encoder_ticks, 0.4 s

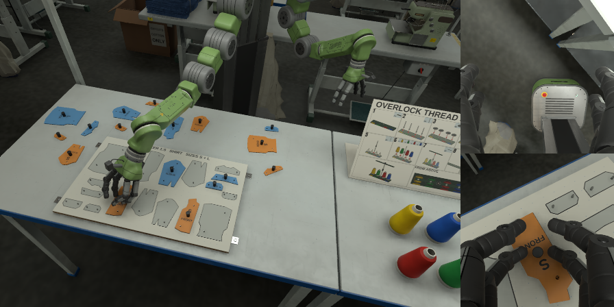R joints 60 44 14 37 152 64 -91, 421 -863 43, 19 -63 -76, -96 -29 0, 24, tips 18 -20 147, 18 20 147, -18 20 147, -18 -20 147. L joints 0 -26 72 80 114 155 -156, 467 194 85, 18 0 -98, 0 -100 0, 126, tips 18 74 147, 18 -74 147, -18 -74 147, -18 74 147. Torso joints 691. Base. Camera 1004 -854 826, -53 40 -75, 55 84 6
2731,2544,2210,2466,3778,2779,1009,24,18,-20,147,18,20,147,-18,20,147,-18,-20,147,2047,1751,2866,2956,3351,3808,275,126,18,74,147,18,-74,147,-18,-74,147,-18,74,147,691,0,0,2048

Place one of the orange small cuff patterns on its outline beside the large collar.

2733,2524,2246,2489,3764,2829,985,24,18,-20,147,18,20,147,-18,21,146,-18,-21,147,2048,1750,2866,2956,3351,3808,275,126,18,74,147,18,-74,147,-18,-74,147,-18,74,147,691,0,0,2048
